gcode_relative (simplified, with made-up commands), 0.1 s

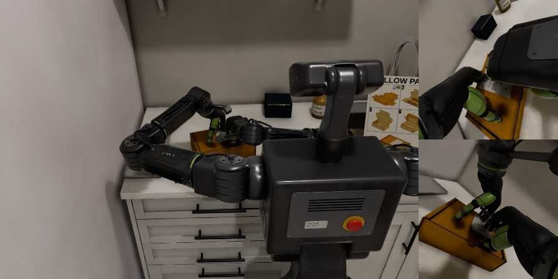R 482 200 1011, 45 12 -88, 86 22 47, 20, tips 15 29 125, 21 64 126, 4 64 125, -13 65 122, -27 66 109. L 517 252 999, -5 4 -100, -86 50 6, 96, tips 15 10 123, 21 -102 125, 4 -104 125, -13 -105 122, -27 -102 104. Base. Camera -603 257 1744, 82 2 -56, 0 -100 -4

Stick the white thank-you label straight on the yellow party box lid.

T1 G91 G1 X0.0 Y0.0 Z0.0 A0.0 B0.0 C0.0 S20.4
